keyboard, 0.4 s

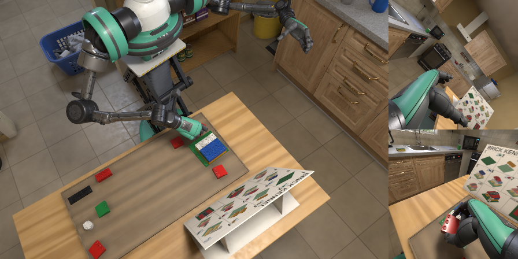R -19 1019 608, 23 88 42, 88 0 -48, 27, tips 15 17 124, 15 74 125, 6 44 67, -10 40 59, -21 39 54. L 373 825 881, -43 2 -90, -90 -2 43, 96, tips 15 12 123, 21 -106 124, 4 -106 125, -13 -107 122, -28 -104 102. Base. Camera 2014, -3 86 50, 100 4 0

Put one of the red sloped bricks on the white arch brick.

R> d10 r3 s39 e15 x14 middle 0 0 -2 ring 0 1 -2 little 0 1 -2
